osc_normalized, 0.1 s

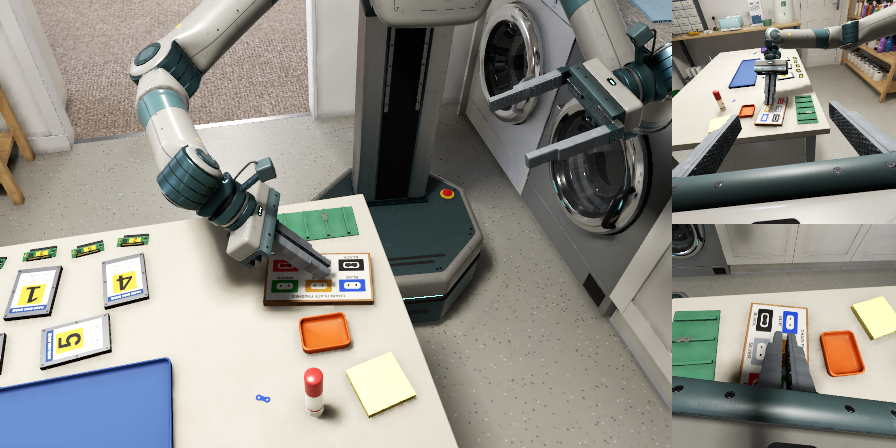R 671 -307 48, 10 68 -72, 99 -16 -1, 6. L 579 8 232, 7 -95 -31, -99 -9 4, 128. Camera 1232 -356 736, -69 9 -72, 12 99 1

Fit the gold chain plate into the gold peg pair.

[0.005, -0.004, -0.008, -0.008, -0.011, 0.017, 0.88, 0.000, 0.000, 0.000, 0.000, 0.000, 0.000, -1.00]
